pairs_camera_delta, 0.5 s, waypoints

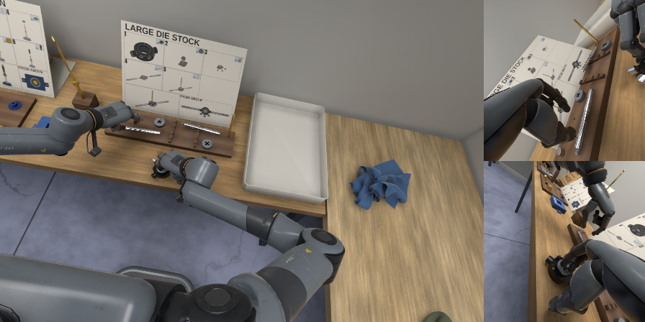R -238 42 899, -24 37 90, -74 -67 8, 59, tips 17 8 124, 27 83 125, 6 84 124, -13 40 67. L -383 -128 906, -11 9 99, -79 60 -14, 15, tips 17 -24 124, 25 -69 125, 6 -43 74, -13 -40 67. Base. Camera 882, 18 -46 -87

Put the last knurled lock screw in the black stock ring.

R: position x=-1 y=+5 z=+8 rotation rx=-0.4 ry=-0.1 rz=+0.1 grip=+1 thumb thumb_x=+0 thumb_y=+0 thumb_z=+0 index index_x=+0 index_y=+1 index_z=+0 middle middle_x=+0 middle_y=+1 middle_z=+0 ring ring_x=+0 ring_y=+0 ring_z=+0 | L: position x=-49 y=-47 z=+27 rotation rx=+26.3 ry=-15.4 rz=+13.3 grip=+1 thumb thumb_x=+0 thumb_y=-1 thumb_z=+0 index index_x=+0 index_y=-1 index_z=+0 middle middle_x=+0 middle_y=+0 middle_z=+0 ring ring_x=+0 ring_y=+0 ring_z=+0 | base forward=+0 left=+0 turn_left=+0.0
